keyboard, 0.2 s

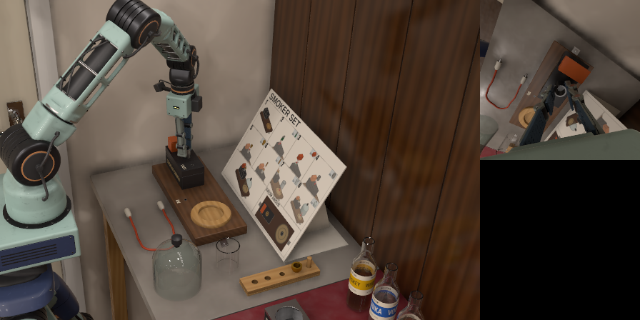R -118 1129 1721, 2 100 0, 32 0 95, 26. Base. Camera 1261, 2 56 83, 100 -3 0

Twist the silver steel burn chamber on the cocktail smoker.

> r1 e23 x6
